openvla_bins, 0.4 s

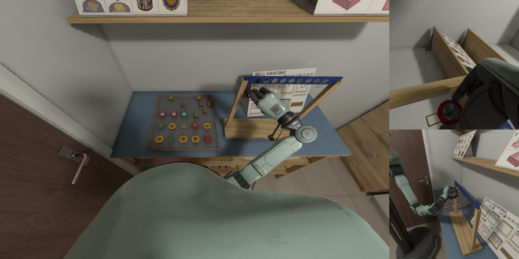R 275 -167 620, -24 -65 72, -73 -37 -58, 31, tips 19 21 148, 19 89 150, 8 54 76, -14 51 67. Base. Camera 1549, 0 -54 -84

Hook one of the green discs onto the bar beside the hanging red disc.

128 128 128 128 128 128 103 128 121 128 128 136 128 128 128 135 128 126 136 128 128 128
